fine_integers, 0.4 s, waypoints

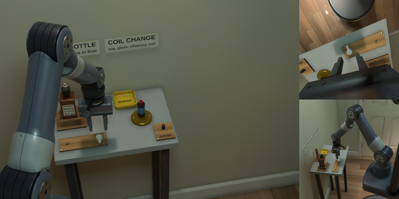R 503 -88 74, 0 0 -100, -18 98 0, 41. Base. Camera -640 -400 1245, 74 8 -67, 9 -100 -2
50293,-8784,7380,2852,-31285,-25,4050,0,0,0

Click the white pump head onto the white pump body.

50155,-8672,2275,4257,-31092,-32,4050,1,-5,0
